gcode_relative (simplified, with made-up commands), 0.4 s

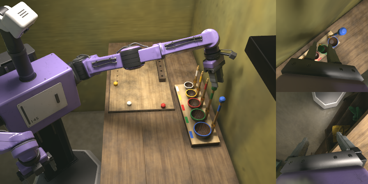R 355 -161 182, 0 0 -100, 0 100 0, 94. L 568 643 298, 41 2 -91, 4 -100 0, 36. Base. Camera 930 -194 1058, -52 49 -70, 68 73 0

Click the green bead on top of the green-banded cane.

T2 G91 G1 X0.4 Y0.2 Z-1.5 A0.0 B0.0 C0.0 S6.9
